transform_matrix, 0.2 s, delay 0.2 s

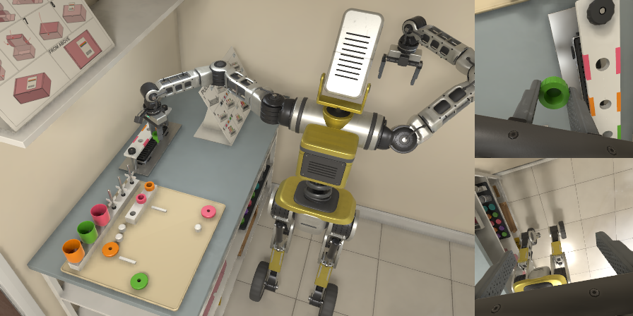R 366 -171 415, 0 0 -100, 0 -100 0, 110. L -9 686 162, 0 0 -100, 41 91 0, 36. Base. Camera -1074 -34 1250, 68 23 -70, 34 -94 2
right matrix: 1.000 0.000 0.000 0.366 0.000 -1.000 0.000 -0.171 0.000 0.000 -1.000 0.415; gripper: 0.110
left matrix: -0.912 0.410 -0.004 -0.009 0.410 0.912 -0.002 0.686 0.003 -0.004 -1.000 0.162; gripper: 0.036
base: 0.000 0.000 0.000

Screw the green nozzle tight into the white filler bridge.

left matrix: -0.992 0.130 0.000 0.059 0.130 0.992 0.004 0.725 0.000 0.004 -1.000 0.182; gripper: 0.026
